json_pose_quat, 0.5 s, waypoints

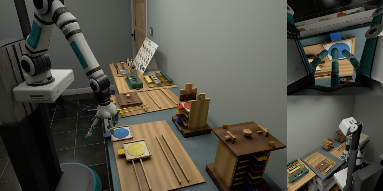R 470 -190 57, 10 4 -99, 75 65 10, 92, tips 0 -124 123, 114 -37 127, 17 23 146, 5 -8 129, -27 -9 146. Base. Camera 668 -1022 647, -3 90 -44, 100 3 -1
{"arm": {"position": [0.470, -0.190, 0.057], "rotation": [0.036, 0.415, 0.908, 0.041], "gripper": 0.092, "thumb": [0.000, -0.124, 0.123], "index": [0.114, -0.037, 0.127], "middle": [0.017, 0.023, 0.146], "ring": [0.005, -0.008, 0.129], "little": [-0.027, -0.009, 0.146]}, "base": [0.000, 0.000, 0.000]}

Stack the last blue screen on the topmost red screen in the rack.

{"arm": {"position": [0.444, -0.190, 0.049], "rotation": [0.067, 0.324, 0.943, 0.043], "thumb": [0.000, -0.124, 0.124], "index": [0.118, -0.038, 0.123], "middle": [0.018, 0.024, 0.147], "little": [-0.028, -0.009, 0.147]}}
